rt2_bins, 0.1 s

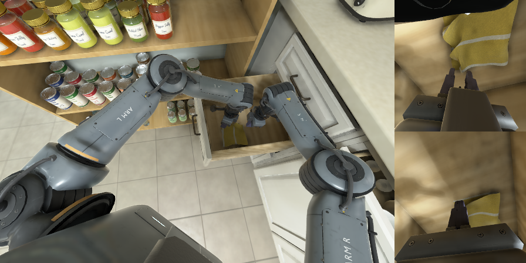R 617 -63 515, 1 4 -100, -89 -46 -3, 0. L 558 61 499, -3 4 -100, -98 -17 2, 27. Base. Head 31 69. Camera 208 29 1186, 31 19 -93, 52 -85 0

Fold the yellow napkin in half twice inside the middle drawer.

0 128 128 128 128 128 128 255 127 131 124 128 128 128 170 128 128 128 128 128
